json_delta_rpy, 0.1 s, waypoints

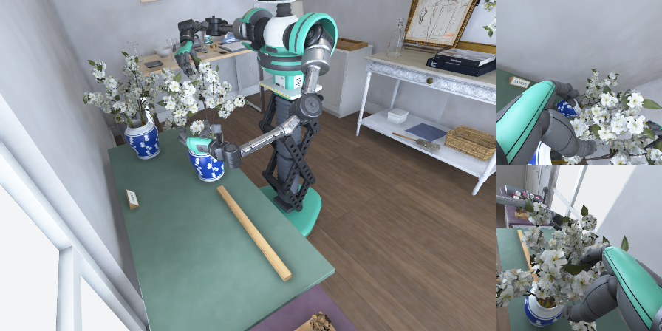R 409 -125 1256, -4 33 -94, 73 66 20, 68, tips 15 5 125, 24 88 125, 6 89 125, -10 40 66, -21 39 59. L 553 193 1164, -33 -93 15, -92 35 16, 68, tips 15 -5 125, 24 -89 125, 6 -89 125, -10 -40 66, -21 -39 59. Base. Camera 786 1019 1591, -37 -71 -60, -85 52 -9

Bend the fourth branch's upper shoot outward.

{"right": {"position": {"x": 4.8, "y": 4.2, "z": 1.2}, "rotation": {"roll": 0.0, "pitch": 0.0, "yaw": 0.1}, "grip": 0.63, "thumb": {"thumb_x": 0.0, "thumb_y": 3.0, "thumb_z": 0.0}, "index": {"index_x": 0.0, "index_y": -5.2, "index_z": 0.0}, "middle": {"middle_x": 0.0, "middle_y": -5.1, "middle_z": 0.6}, "ring": {"ring_x": 0.0, "ring_y": 0.0, "ring_z": 0.2}, "little": {"little_x": 0.5, "little_y": 0.2, "little_z": -0.6}}, "left": {"position": {"x": 0.3, "y": 0.1, "z": 0.2}, "rotation": {"roll": -0.1, "pitch": 0.0, "yaw": 0.0}, "grip": 0.72, "thumb": {"thumb_x": 0.1, "thumb_y": -0.1, "thumb_z": 0.0}, "index": {"index_x": 0.9, "index_y": -0.8, "index_z": -0.4}, "middle": {"middle_x": -0.1, "middle_y": 0.6, "middle_z": 0.7}, "ring": {"ring_x": -0.2, "ring_y": 0.7, "ring_z": -0.5}, "little": {"little_x": 0.7, "little_y": -0.1, "little_z": -0.8}}, "base": {"forward": -0.1, "left": -0.3, "turn_left": 0.0}}
